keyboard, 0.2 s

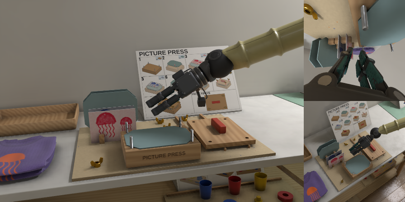R 2 249 864, -85 53 -4, -13 -27 -95, 21. Base. Camera 376, -1 26 97, 100 4 0

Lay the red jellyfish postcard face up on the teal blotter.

> a2 f16 w26 i9 q11
